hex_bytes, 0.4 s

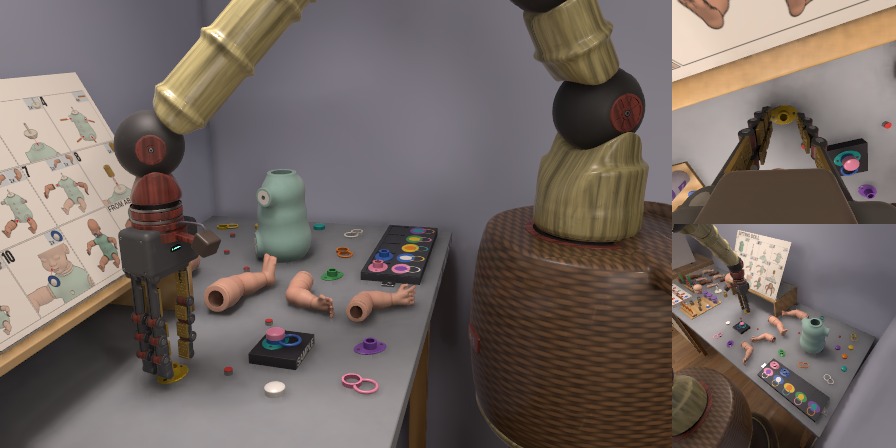R -223 402 749, 1 100 0, 49 0 87, 40. Base. Camera 437, 0 29 96, 100 1 0

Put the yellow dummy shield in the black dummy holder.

801805859800800800B1C800800800
